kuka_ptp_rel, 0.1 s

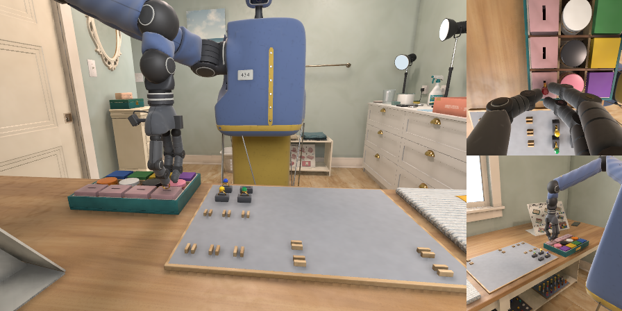R joints 116 37 -124 118 -66 10 -10, 671 -201 849, -1 -1 -100, -100 6 1, 4, tips 0 -14 176, 15 15 178, -15 9 177. Torso joints 587. Base. Camera 1246 64 1059, -95 -16 -26, -15 99 -2

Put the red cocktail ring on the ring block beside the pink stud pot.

PTP_REL {A1 -0.04, A2 0.46, A3 0.09, A4 0.61, A5 0.32, A6 -0.90, A7 0.72}
GRIP(0.0)
